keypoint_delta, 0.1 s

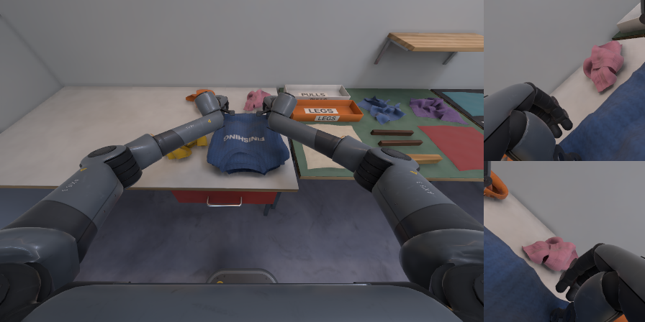R 123 486 675, 1 95 31, -12 -31 94, 20, tips 17 30 124, 25 68 125, 6 67 125, -14 62 121. L -88 488 680, 2 95 30, -15 30 -94, 30, tips 17 -23 124, 26 -70 125, 6 -70 125, -15 -70 121. Base. Head 0 52. Camera 1358, 0 78 62, 100 0 0

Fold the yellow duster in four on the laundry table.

R500496509501502496500499505t500496500i500500500m500500500r500505500 L500497508501499505499502496t500500500i500500500m500500500r500500500 B500500500 E501500
